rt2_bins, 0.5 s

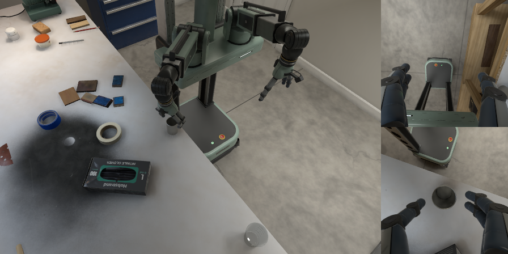R 312 -463 996, -6 16 -99, 93 38 1, 77, tips 0 -46 145, 12 48 147, -12 48 147. L 518 -76 1133, 0 0 -100, 0 -100 0, 126, tips 0 75 145, 12 -74 147, -12 -74 147. Camera 873 -781 1848, -46 35 -82, 58 81 2

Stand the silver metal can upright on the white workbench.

0 127 130 105 128 128 128 109 128 128 128 128 124 128 128 124 128 128 128 128 128 128 128 0 128 128 128 128 128 128 128 128 128
